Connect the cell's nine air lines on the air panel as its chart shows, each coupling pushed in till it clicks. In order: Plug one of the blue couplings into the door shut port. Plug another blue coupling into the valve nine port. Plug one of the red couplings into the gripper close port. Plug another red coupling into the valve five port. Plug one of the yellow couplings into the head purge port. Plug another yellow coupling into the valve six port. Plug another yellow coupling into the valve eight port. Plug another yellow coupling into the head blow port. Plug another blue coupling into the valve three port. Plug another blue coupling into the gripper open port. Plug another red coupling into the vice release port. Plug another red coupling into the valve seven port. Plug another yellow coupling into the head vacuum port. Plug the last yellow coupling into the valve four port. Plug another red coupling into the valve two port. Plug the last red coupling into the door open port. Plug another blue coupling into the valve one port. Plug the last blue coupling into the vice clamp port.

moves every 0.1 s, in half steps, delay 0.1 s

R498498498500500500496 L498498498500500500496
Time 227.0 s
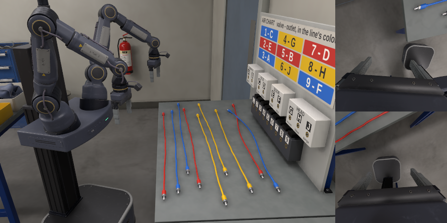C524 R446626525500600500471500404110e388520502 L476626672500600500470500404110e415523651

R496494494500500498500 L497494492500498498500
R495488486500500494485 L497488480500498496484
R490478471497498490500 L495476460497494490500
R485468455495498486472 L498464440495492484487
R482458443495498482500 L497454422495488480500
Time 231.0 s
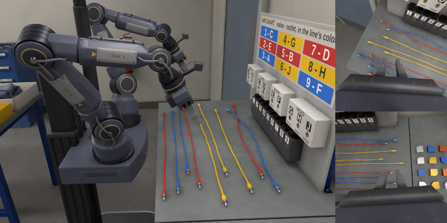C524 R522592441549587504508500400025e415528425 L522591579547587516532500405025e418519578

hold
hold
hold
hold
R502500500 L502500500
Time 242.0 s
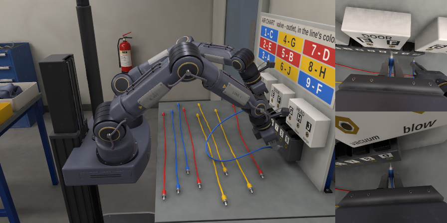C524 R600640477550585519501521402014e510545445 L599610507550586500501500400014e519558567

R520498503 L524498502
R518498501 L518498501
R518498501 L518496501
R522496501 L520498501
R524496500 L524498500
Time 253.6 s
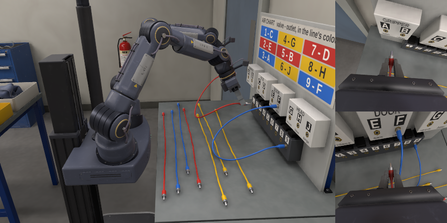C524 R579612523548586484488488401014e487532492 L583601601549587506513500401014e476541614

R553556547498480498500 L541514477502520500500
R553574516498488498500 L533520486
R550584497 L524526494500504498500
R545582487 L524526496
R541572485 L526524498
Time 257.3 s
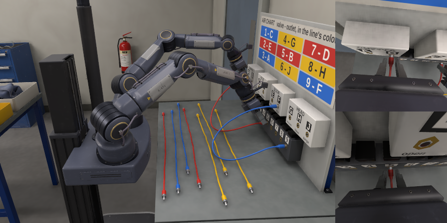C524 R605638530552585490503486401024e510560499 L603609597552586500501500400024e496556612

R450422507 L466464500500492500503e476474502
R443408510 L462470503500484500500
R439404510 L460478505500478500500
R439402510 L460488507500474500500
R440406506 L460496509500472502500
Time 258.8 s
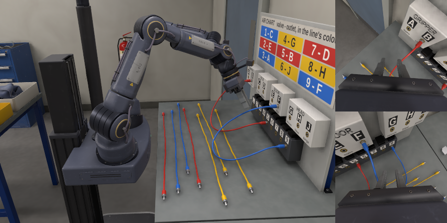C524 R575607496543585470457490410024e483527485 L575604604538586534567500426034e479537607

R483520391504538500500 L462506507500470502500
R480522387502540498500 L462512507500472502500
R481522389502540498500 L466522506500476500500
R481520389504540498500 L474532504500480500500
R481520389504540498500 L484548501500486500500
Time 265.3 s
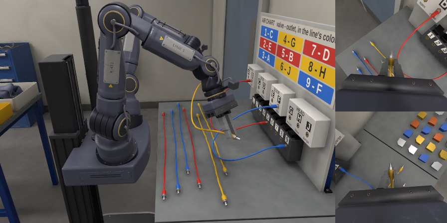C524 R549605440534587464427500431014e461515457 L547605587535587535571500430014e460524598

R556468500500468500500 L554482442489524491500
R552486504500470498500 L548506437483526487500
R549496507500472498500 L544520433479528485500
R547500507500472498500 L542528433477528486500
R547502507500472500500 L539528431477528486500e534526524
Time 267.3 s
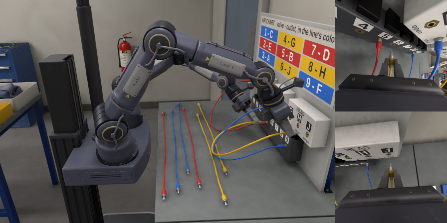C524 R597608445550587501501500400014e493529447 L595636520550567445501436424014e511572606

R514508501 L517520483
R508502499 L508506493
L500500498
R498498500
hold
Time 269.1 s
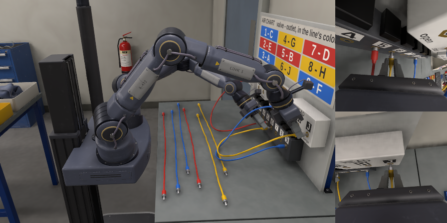C524 R604610446550586501501500400014e500534449 L603640516552565445499436423014e517579600

R524496500 L524496502
R524496500 L524496502
R522496501
hold
R504496500 L504496500
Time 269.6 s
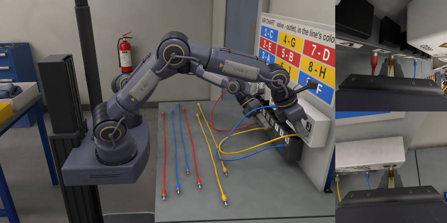C524 R607610446549587500501500400014e503537449 L606640516550566444499436423014e518583598

R498498500 L498498500e496494504
R496498500 L496498500e498498504
L496498500
hold
hold
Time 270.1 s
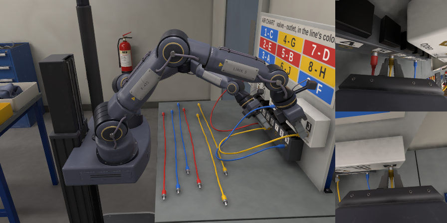C524 R607610446551586500501500400014e502536449 L606640516552565444499436423014e518582599

hold
R498498500500500498510 L498498500500500500510
hold
hold
hold
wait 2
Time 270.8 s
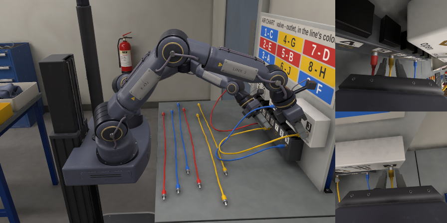C524 R607610446551586500501500400024e502535449 L605640516552565444499436423024e518582599

R494494500 L494494502
R488482499 L489486511
R476464500 L479474521
R462440501 L464456536
R452430501500504500500 L453446553502496500500
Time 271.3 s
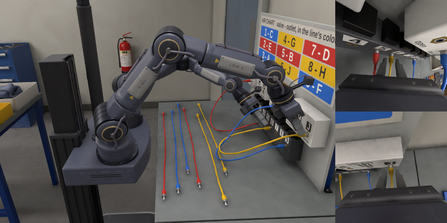C524 R604605446551586500501500400024e499533449 L603636519552565444499436423024e516579602

R448446503500512500500 L448448568504490500500
R452474507500520502500 L449460580508484499500e436426536
R457502511500530502500 L452474591512476501500e431414521
R459520513500536500500 L453484599514470503500
R459530515500538500500 L453490601514466503500
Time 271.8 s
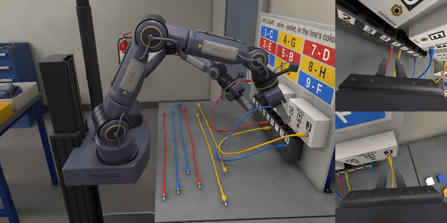C524 R591597448550586492483500401024e487525452 L590626540559568457510441420024e500560611

R459532515500540500500 L451490606514464505500
R459532513500540500500 L453490603514466505500e437432482
R459532513500540502500 L453490603515466507500
R459532515500538502500 L451492606515464507500
R457532515500540500500 L449490606513464509500
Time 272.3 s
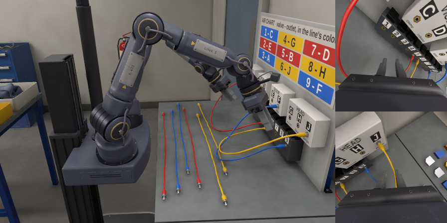C524 R581606452544586474449500414024e484523465 L577624568565575487539452421024e482538606

R455532513500540500500 L449490606513466509500
R457532515500540500500 L449490604513466509500
R459532515500540500500 L447490604513464511500
R457532515500540500500 L447490604511464511500
R455532515502538502500e502520556 L447488604511464513500
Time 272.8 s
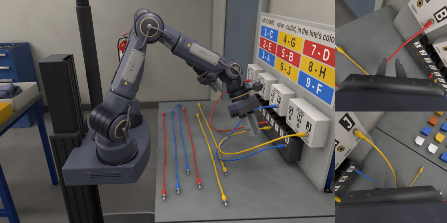C524 R570615456532586460422500438024e483525481 L563621596558580515566465434024e468529602

R455532515502538502500e504522554 L445488604511464513500
R455532515500540500500e503522550 L445488602509464513500
R455532515500540500500 L446494598507464514500
R455532517500540500500 L452506585507466514500
R457532517500538500500 L460522567507466514500e517514517
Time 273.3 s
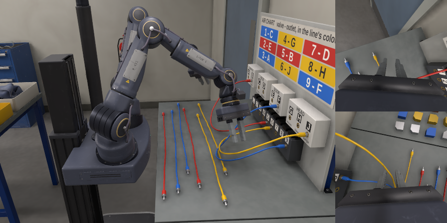C524 R558623460516586452405500470024e483530494 L549620623539584537588479457024e462526601

R459534515500536500500 L473546540505466514500
R463542513502532502500 L483568519505468514500
R473556510502524502500 L490580505505470514500
R482568503500516500500 L492584501503468514500
R490576501 L490582499501470512500
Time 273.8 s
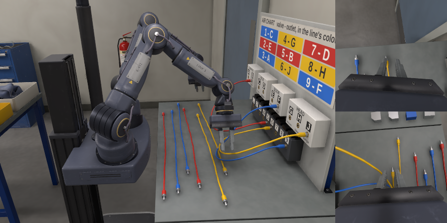C524 R550636464501587450400500497024e486537503 L544636631515586549598492484024e473533606

R496576500 L492574499501474512500
R498556498 L494550498501480508500
R498534498 L496530496500488504500e527528508
R498514498 L496510496
L496502498
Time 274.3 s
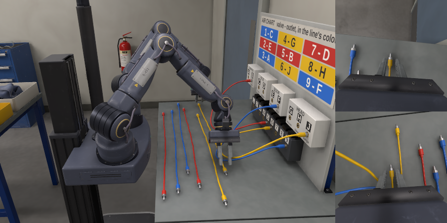C524 R549651464500586449400500499024e493546507 L543651631499587550600500503024e488544609

L498498498500500500500
hold
hold
hold
L500496498
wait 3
R498512496 L498510496
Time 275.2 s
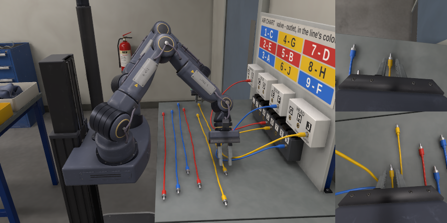C524 R549651464500586450400500499024e493547507 L543651631499587550600500503024e488545609

R498524496 L498522496500498500500
R498530496 L498530496
R498528498 L496526496500498500500
R498516498 L496514496
hold
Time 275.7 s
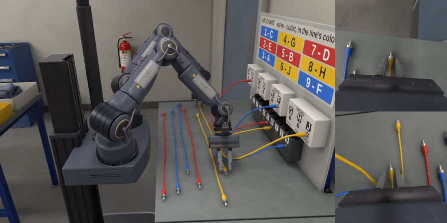C524 R549656464500586450400500499024e496550508 L543656630498587550600500504024e491548609

hold
R498500498502500500476 L498498498500500500476
hold
hold
hold
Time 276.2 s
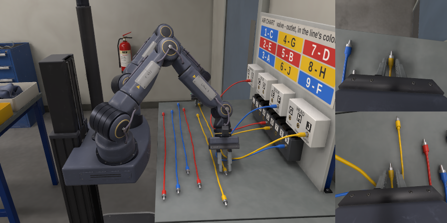C524 R549657464500587450400500499019e496550508 L543657630498587550600500504018e492548609

hold
hold
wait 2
R498488498 L498486498
R496474498 L498472498
R494452500 L494452496
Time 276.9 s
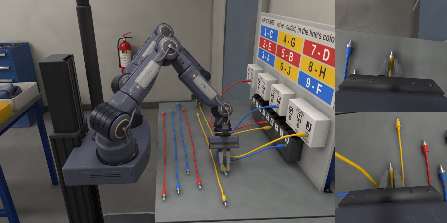C524 R549656464500587450400500499014e496550508 L543656630498587550600500504014e491548609

R486436501500496500500 L488436497500504500500
R464430500500490500500 L470430496500512500500
R440438500500484500500 L451436493500520500500
R422440501498476500500 L435440494502526500500
R414442502498472500500 L429442493502530500500
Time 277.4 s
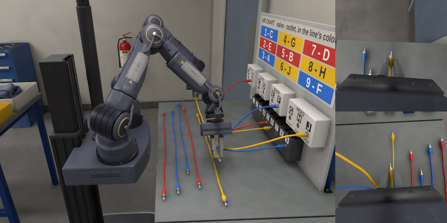C524 R540640464505587451401500490014e483538505 L535640629503587550600500493014e479536606

R432444501500470500500 L445442486500532500500
R466442498500468500500 L476440476500534500500
R510436495500466500500 L516434465500536502500
R544428493500462500500 L547428455500538502500
R561424490498462500500 L563424448500538500500
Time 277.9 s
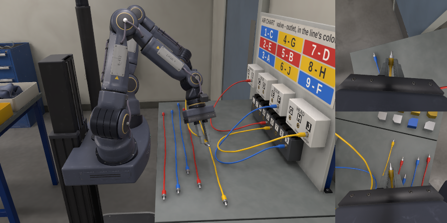C524 R531624464520587455408501461014e460523496 L529624624518586547593500463014e458524598

R568424491498462500500 L567424447500538500500
R570424491500462500500 L567422447500540500500
R568426491500460500500 L568424445500540498500
R559436488500464498500 L560436438500536500500
R553448486500468498500 L553452426500532500500e519506509
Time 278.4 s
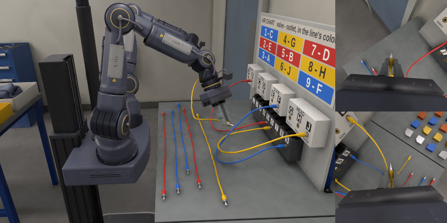C524 R549604463534587464428500431014e460517478 L547604610534586537574500433014e456522595

R543468479500472498500 L542474413500528500500
R534484472500476500500 L531492402500524500500
R528492468500480500500 L525500390502520500500
R526494468500480500500 L522504386502520500500
R524496470500480498500 L523506388502520502500
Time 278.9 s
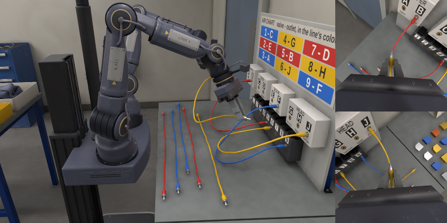C524 R560598456542587473445500416014e464516467 L558600585541586530557502418014e464524596

R524496468500482498500 L523506388500520502500
R526496468500482500500 L524506386500520500500e569522485
R526496466502480500500 L524508386500520500500
R524496468502480500500 L523508388502520500500
R524496468500480500500 L521506388502520500500
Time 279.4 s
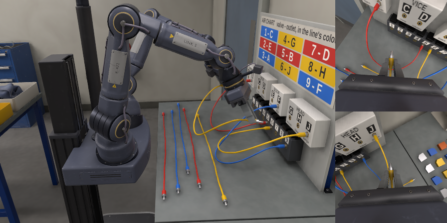C524 R567598448546587481461500408014e467517458 L565602555544587523541503409014e480529592

R524496468500480500500 L522506384502520500500
R524496468500482498500 L525506388502518500500
R524496468500482498500 L522506386502520500500e564532444
R524496470500480500500 L523506388500520500500
R524496470500480500500 L523506388500520500500
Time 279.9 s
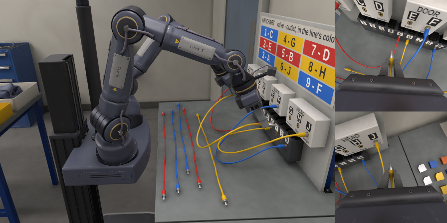C524 R575597440549587489478500402014e472518451 L571604525547586516524505403014e497535579

R524496470500480500500 L523506388502520500500
R524496470500480500500 L521506390502520500500
R524496470500482500500 L523508392500520500500e539542423
R520496475500484498500 L528520408500518498500e535544431
R515496483500488498500 L533536432500512498500e532546442
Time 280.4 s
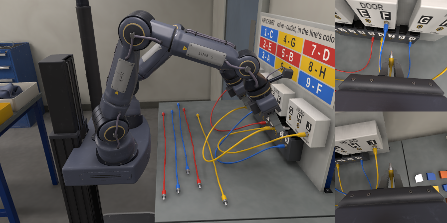C524 R582597432550587498496500400014e478522445 L578607496549587509506507400014e509544560

R507496491500492500500 L542558463500508498500e533550458
L549580489e534556474
L550590505e533560484
R498496502 L549590511
L545582511
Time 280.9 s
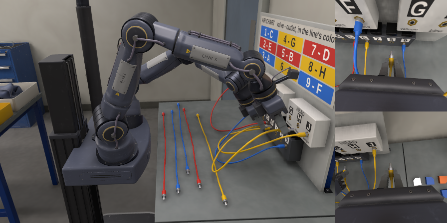C524 R584596430550587501501500400014e480523443 L591626489550586507501507400014e518558549

L539570509
L529550508
L518528505
L508510503
hold
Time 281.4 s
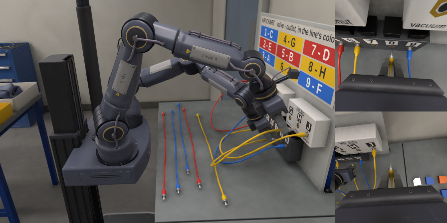C524 R584596430550587501501500400014e480523443 L599640490550586507501507400014e522569546

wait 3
L496498502
R496498506 L496498504
L498498506
L498498504
hold
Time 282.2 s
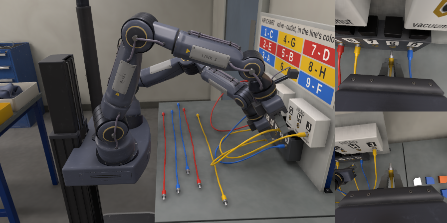C524 R584596430550587501501500400014e480523443 L599640491550586507501507400014e523569546

hold
L506496500
L516496499500502498500
L518498501
L518498503
L518496503500500498500
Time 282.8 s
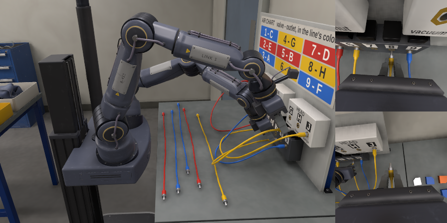C524 R584596430550587501501500400014e480523443 L602640490551586506501507400014e523571545

L518496501
L522496503
L522496503
L522494503
L516494501
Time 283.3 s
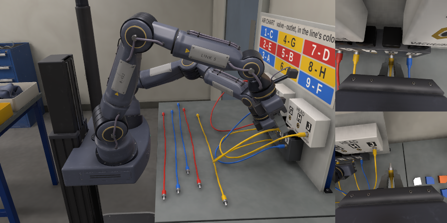C524 R583596430550587501501500400014e480523443 L605640490550587507501507400014e523574542

L504496502
L496498502
hold
L496496500
L496496500
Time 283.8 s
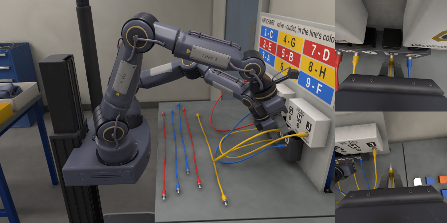C524 R584596430550587501501500400014e480523443 L606640490551586506501507400014e523573543

hold
L496496500500500500510
hold
hold
hold
L496496502
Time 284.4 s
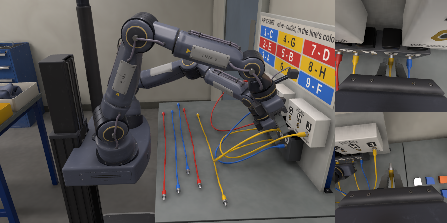C524 R584596430550587501501500400014e479523443 L606640490551586507501507400024e523573543

L490488503
L482472501e497484512
L468446498e491466519
L454426497
L446410496
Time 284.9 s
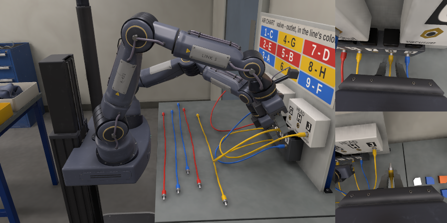C524 R584596430550587501501500400014e480523443 L602635490551586507501507400024e522569545

L444408498
L444410500
R498498504 L444416508500498500500
R501500510 L448434532500492500500e474454538
R503500520 L452450557498488500500e476458554
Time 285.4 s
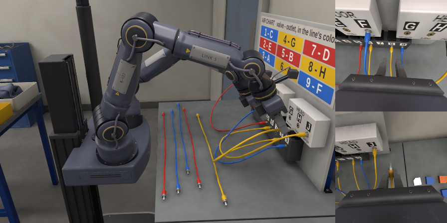C524 R584596430550587501501500400014e480523443 L588611489552585507501507400024e514552550

R504502530 L458468585498482502500
R504502536 L461480599498480502500
R507504544 L461486607498478500500
R511506551 L461486607498478500500
R512508557 L461486605498478502500e456470567
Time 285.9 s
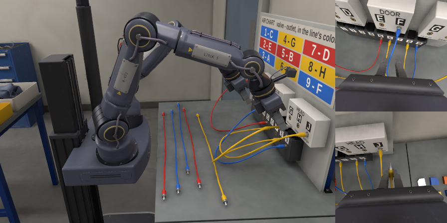C524 R585597438550587501501500400014e481523446 L577603510550586513517505402024e505540568

R514510561 L459486605498478502500e452474565
R514508563 L459486607498478500500e444472562
R514508561 L461486603498478500500e439472554
R515514551 L461486605498478500500
R517522541 L459486605498478500500
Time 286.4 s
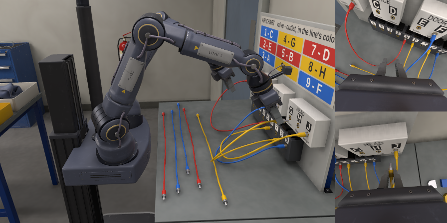C524 R589600454550587500501500400014e485524454 L566600538547586521536503407024e490531584

R518522533 L459486603498478500500
R522522529 L459486605498478500500
R523522516 L461486603498480500500
R523524509 L461484603498478500500
R518518503 L462486597500480500500
